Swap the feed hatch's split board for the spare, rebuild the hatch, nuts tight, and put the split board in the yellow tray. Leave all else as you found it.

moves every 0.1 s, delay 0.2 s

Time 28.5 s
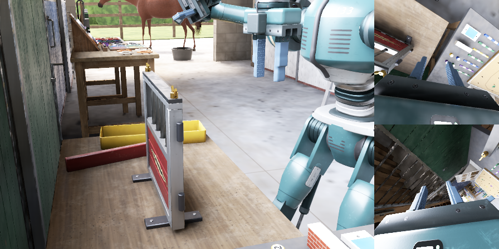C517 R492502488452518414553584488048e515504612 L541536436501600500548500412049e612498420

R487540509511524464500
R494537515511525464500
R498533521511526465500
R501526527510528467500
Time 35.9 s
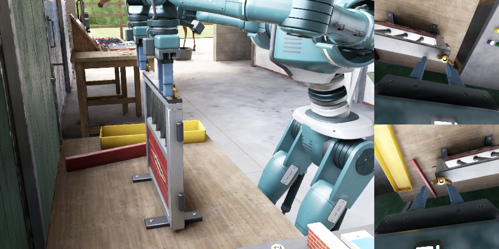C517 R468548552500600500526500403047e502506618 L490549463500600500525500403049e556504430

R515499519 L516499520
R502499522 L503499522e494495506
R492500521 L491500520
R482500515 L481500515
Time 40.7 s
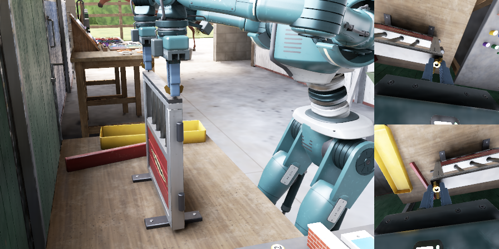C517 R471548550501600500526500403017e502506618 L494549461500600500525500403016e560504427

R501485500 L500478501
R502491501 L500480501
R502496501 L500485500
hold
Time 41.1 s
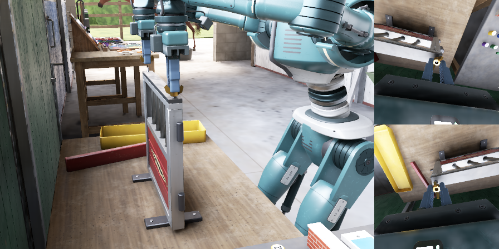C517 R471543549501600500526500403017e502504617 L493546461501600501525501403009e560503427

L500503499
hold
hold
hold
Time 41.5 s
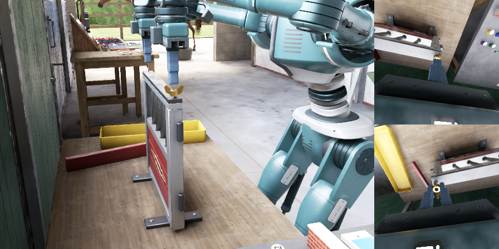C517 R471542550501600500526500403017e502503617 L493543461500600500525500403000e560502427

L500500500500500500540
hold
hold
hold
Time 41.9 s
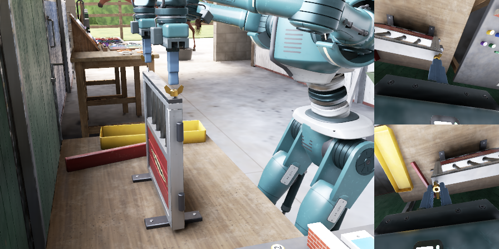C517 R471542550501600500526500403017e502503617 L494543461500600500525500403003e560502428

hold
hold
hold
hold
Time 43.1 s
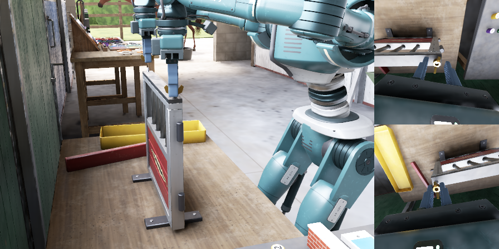C517 R471542550500600500526500403017e502503617 L494549461500600500500500400040e560505427

L500500500500500500460
hold
hold
hold
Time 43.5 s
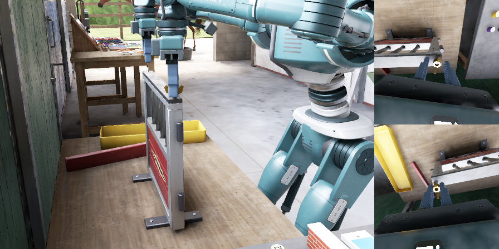C517 R471542550500600500526500403017e502503617 L494549461500600500499500400033e560505427

hold
hold
L500500500500490500500
L500500500500469500500
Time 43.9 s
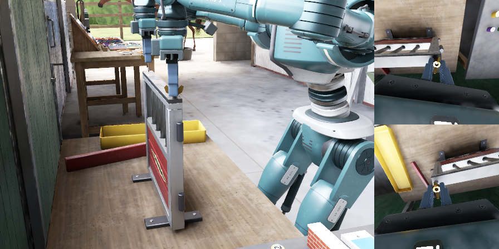C517 R471542550500600500526500403017e502503617 L494549461500600500499500400017e560505427

L500499500500451500500e502494500
L500499500500445500500
L500498501500448500500
L500498501500454501500
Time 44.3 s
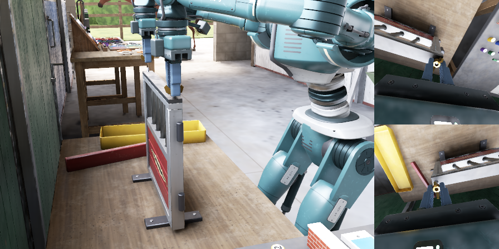C517 R471542550500600500526500403017e502503617 L494549461500600500545500411017e560505427

L500496500500464501500
L500491500500477500500
L501485500
L501480501
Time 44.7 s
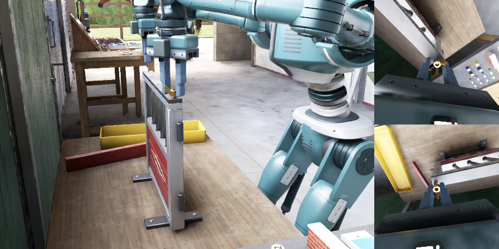C517 R471542549501600500526500403017e502503617 L493549461500600500580500440031e560504427

L501478501
hold
hold
hold
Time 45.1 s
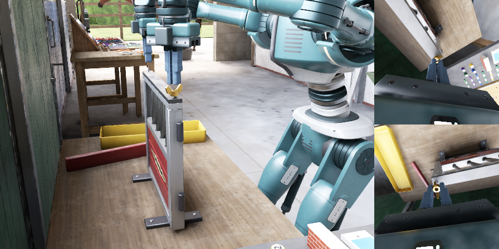C517 R471542550500600500526500403017e502503617 L494543461500600500585500447000e560502428

hold
L500500500500500500540
L500500500500500500540
L500500500500500500540
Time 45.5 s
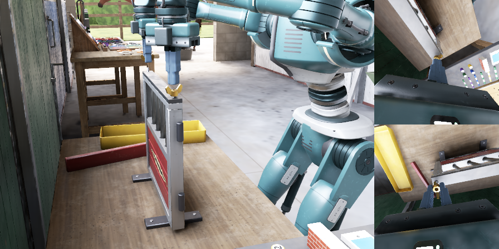C517 R471542550500600500526500403017e502503617 L494543461500600500586500449000e559501428

L500500500500500500540
hold
hold
hold
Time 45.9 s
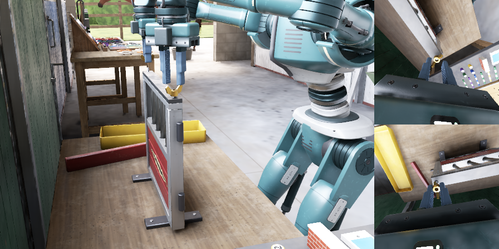C517 R471542550500600500526500403017e502503617 L494543461500600500586500449031e559501428

hold
L496500503
L482500514
L471503523
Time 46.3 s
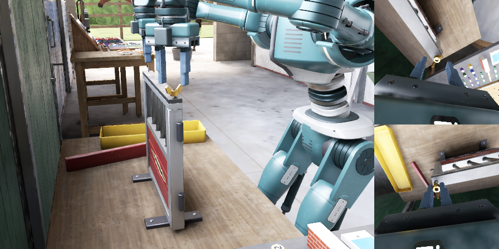C517 R471542550500600500526500403017e502503617 L494543461501600500586500449049e559502428

L475512521
L485518509
L491513493
L492504482
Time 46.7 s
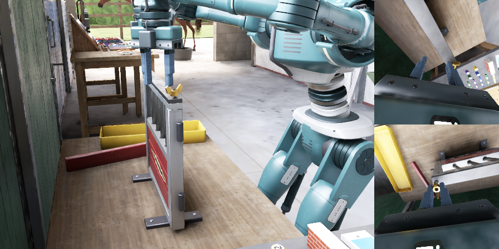C517 R471542550501600500526500403017e502503617 L484546469501600500586499449049e551502435

L498500478
L505500480
L513500485
L518500492e517498485
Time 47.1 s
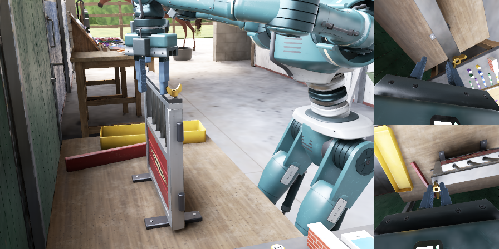C517 R471542550501600500526500403017e502503617 L482549462501600500586500449049e551504435

L520500502
L520499510
L515499517
L509500521
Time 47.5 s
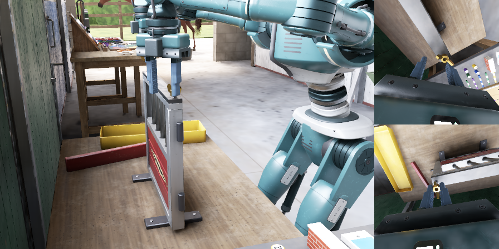C517 R471542550501600500526500403017e502503617 L490549460500600500586500449049e557504429

L500500523
L496501516
L500502492
L507503472
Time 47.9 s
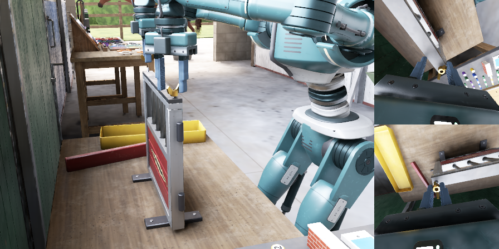C517 R471542550500600500526500403017e502503617 L492548469500600500586500449049e557504430

L507502475
hold
hold
L499500501500500500460
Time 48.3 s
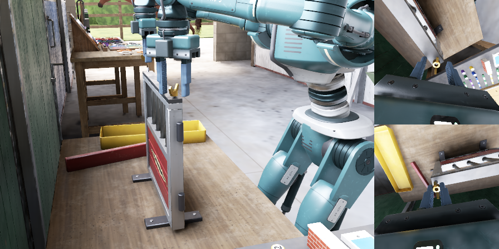C517 R471542549500600500526500403017e502503617 L494549461500600500586500449049e560505427

L500500499500500500460
L500500499500500500460
L500500500500500500466
hold
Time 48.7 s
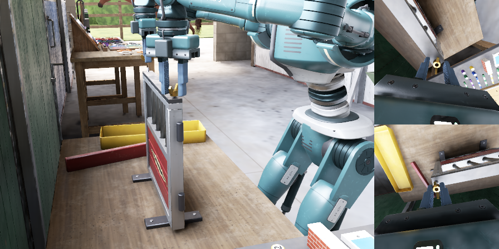C517 R471542550500600500526500403017e502503617 L494549461500600500586500449030e560505427

hold
hold
L500500500500486500500e501496500
L500500500500464501500
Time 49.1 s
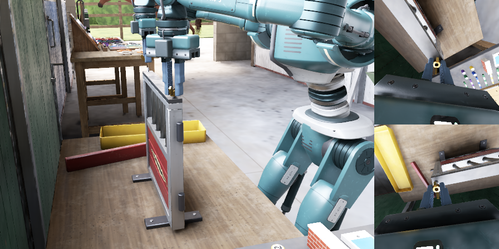C517 R471542550500600500526500403017e502503617 L494549461500600500586500449017e560505427

L500500500500449501500
L500500500500445500500e500496501
L500499500500453500500
L500497501500468500500
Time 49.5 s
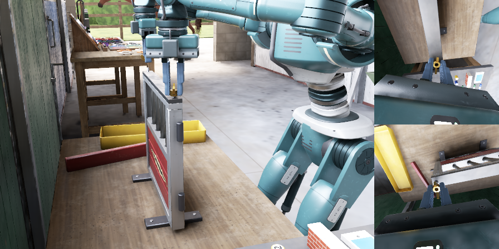C517 R471542550500600500526500403017e502503617 L494549461500600500600500499017e560504427

L500496500500482501500
hold
hold
hold
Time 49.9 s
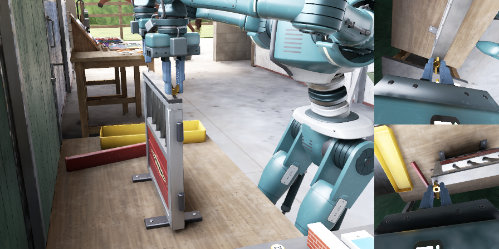C517 R471542550501600500526500403017e502503617 L494548461500600500592500540017e560503427

L500490500
R503500502500499500500 L503480500500501500500
R516499511500492500500 L515483500500508500500
R531498521500485500500 L530493499500515499500
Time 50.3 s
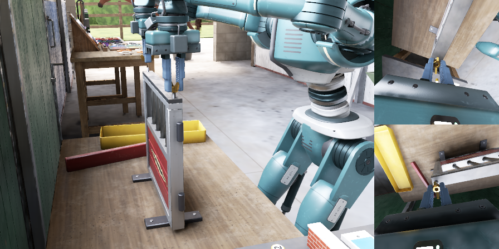C517 R471542550500600500526500403017e502503617 L494546461500600500592500540017e560502427

R536502524500481500500 L537499499500519499500
R532508523500480499500 L537501499500520500500e526502484
R523520518500480499500 L533507498500520500500e526504485
R516530515500480499500 L529512498500520499500e523507487
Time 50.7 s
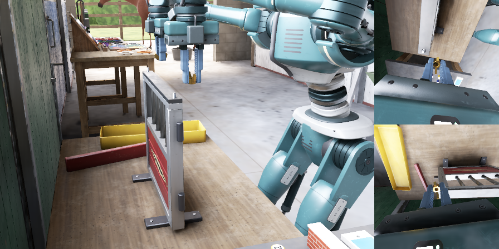C517 R483543558500600500546500411017e505505627 L506542461500600500598500519017e567501422

R509540511501481499500 L523521497500520499500e518510490
R504545509500481499500 L516530497500520499500
R501548507500480500500 L509539496500519499500
R501548507500480500500e504517509 L505544496500519500500
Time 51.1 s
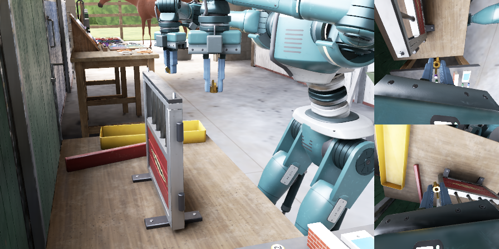C517 R489556564501600500569500428017e508511635 L517549460500600500600500490017e577504417

R501548507500481500500 L503547495500520500500
R502547508500481500500 L503547495500520500500
R502548508500480500500 L503548495500519500500
R502548508500480500500 L503548495500519500500
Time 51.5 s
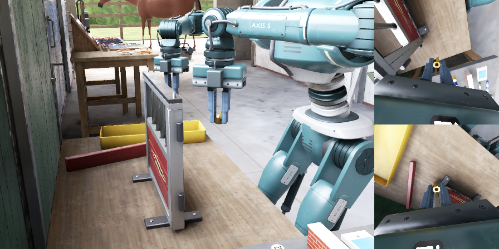C517 R489576567501600500587499450017e510519639 L519568458500600500593500462017e580511415

R501547507500481500500 L503547495500520500500
R501547507500481500500 L502547495500520500500e500512500
R502547507500480500500e502513500 L502547495500520500500
R502548508500480500500 L503547496500520500500
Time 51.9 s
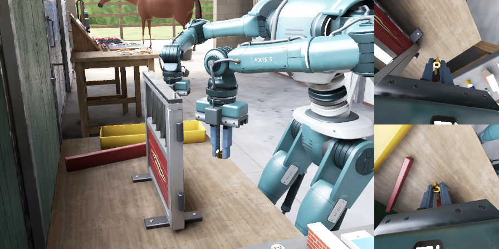C517 R490596570501600500597499476017e512527640 L521588456500600500578500438017e582519414

R501547508500480500500 L503547496500519500500
R502548508500481500500 L503547495500519500500
R502548507500481500500 L503548495500520500500
R502546507500482500500 L503548495500520500500
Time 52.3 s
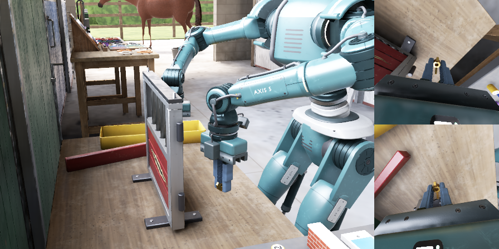C517 R490617573501600500600499505017e512534640 L522608454500600500558500418017e580525415

R501538505500488500500 L503547495500519500500
R500528502 L502546496500518501500e491515507
R500515500 L502539497500512501500
L501529499
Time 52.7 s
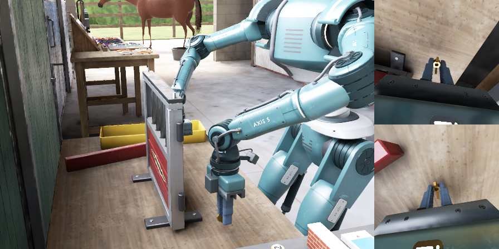C517 R491635575501600500597499526017e513541637 L523628452501600500532500405017e578533417

L500515500
L499504500500500500500
hold
hold
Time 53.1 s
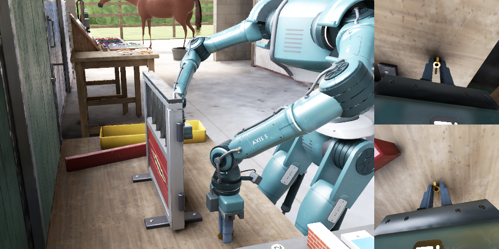C517 R491637575500600500597500525017e513543636 L524638452500600500525500403017e575538420

R500501500500500500516 L500501500500500500516
hold
hold
hold
R499497499500500500527 L500498500500499500508
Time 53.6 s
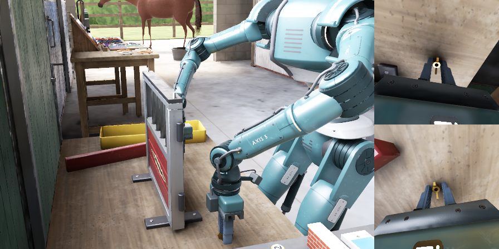C517 R491637575500600500597500525032e513543636 L524638452500600500525500403027e575538420

R500481498 L499488500
R501464495500500500521e497480507 L499476500500500500507
R503454487e495479504 L500470500
R504452479e493482498 L501472500
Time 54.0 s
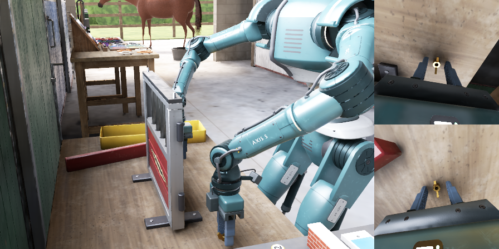C517 R491634575500600500597500525050e513542637 L523637452500600500525500403041e575537419

R506451474e491483493 L500483500
R506451473 L500493500
R506452474
R505452474
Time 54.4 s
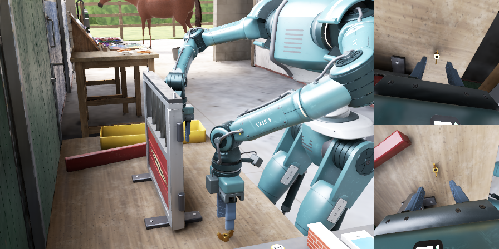C517 R493614567500600500597500526062e510534636 L523626452500600500525500403048e578532417

R505451474499500500500
R506452474
R506452474e489477479
R506452474
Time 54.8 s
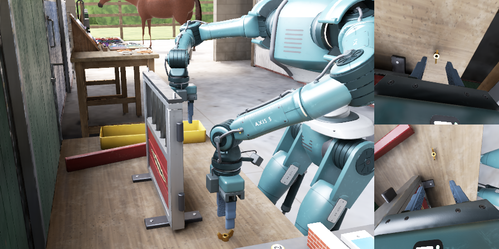C517 R495594557500600500597500526062e506527631 L523626452500600500525500403048e578532417

R506451474
R506451474
R505452474
R505453474
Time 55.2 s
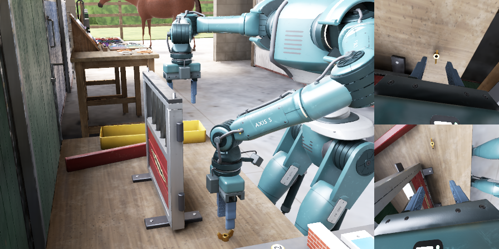C517 R498573546500600500597500526062e502518622 L524626452500600500525500403048e578533416

R505452473500501500500
R503454472e499472471
R495460467
R486469462
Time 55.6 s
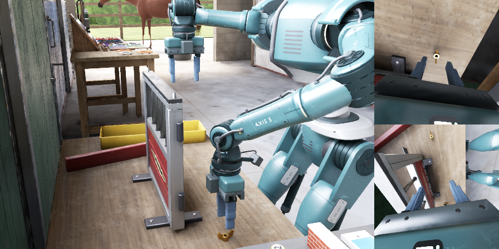C517 R501553535500600500597500526062e500508610 L523626452500600500525500403048e578533417

R476483458 L500501500
R468494458
R464502458
R466504461
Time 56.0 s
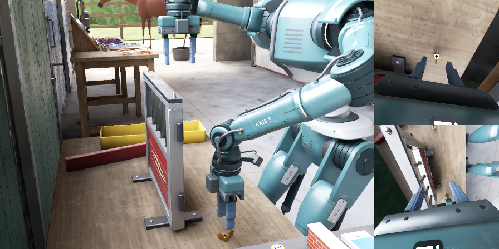C517 R496540520501600500597499525062e501500594 L523626452500600500525500403048e578532417

R478504475
hold
hold
hold
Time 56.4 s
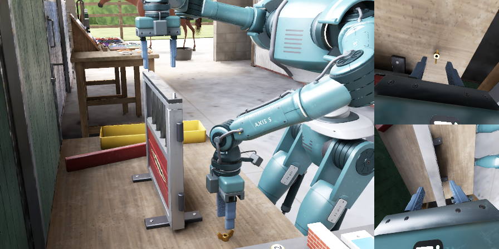C517 R484540504501600500597499526062e504501576 L523626452500600501525500403048e578532417

hold
hold
R499500500
R499500499
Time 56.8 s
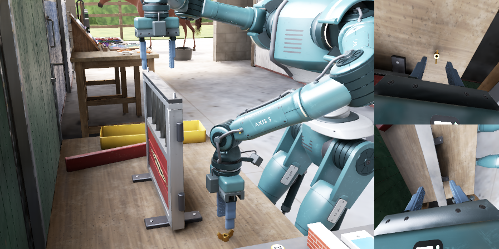C517 R483540505500600500597500525062e504501576 L523626452500600501525500403048e578532417

hold
hold
hold
R501513501
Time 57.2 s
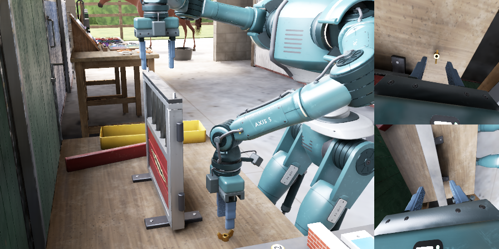C517 R483540504500600500597500525062e504501575 L523626452500600500525500403048e578532417

R502526501e496510505
R501530501
R500523501
R500512500
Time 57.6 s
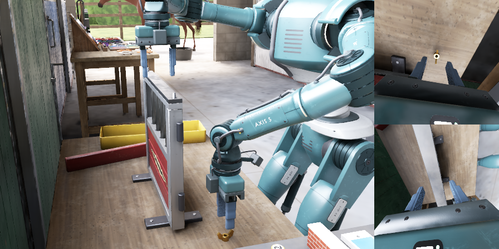C517 R484547504500600500597500525062e503503576 L523626452500600500525500403048e578532417

R500504500
hold
R500500500500500500460
R500500500500500500460
R500500500500500500460
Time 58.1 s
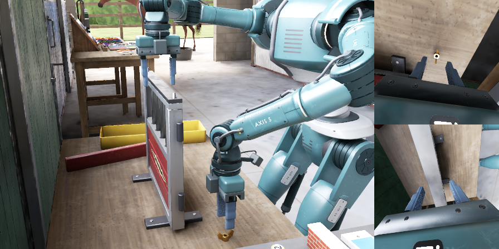C517 R484552505500600500597500525062e502506577 L523626452500600500525500403048e578532417

R500500500500500500460
R500500500500500500460
R500500500500500500465
hold
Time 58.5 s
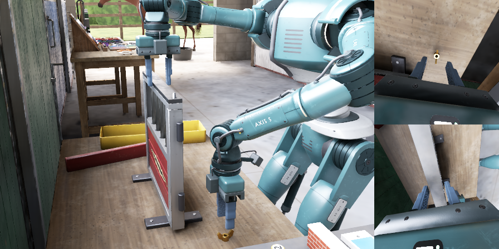C517 R484552505500600500597500525035e502506577 L523626452500600500525500403048e578532417

hold
R500498500
R500491500
R500482500
R500477499
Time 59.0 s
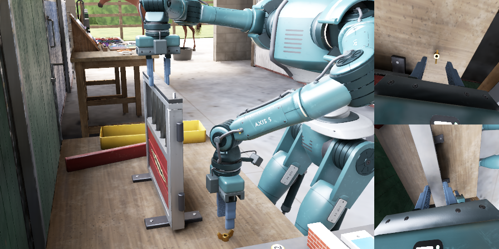C517 R483552505500600500597500525031e502506577 L523626452500600500525500403048e578532417

R500478500
R500485500
hold
hold
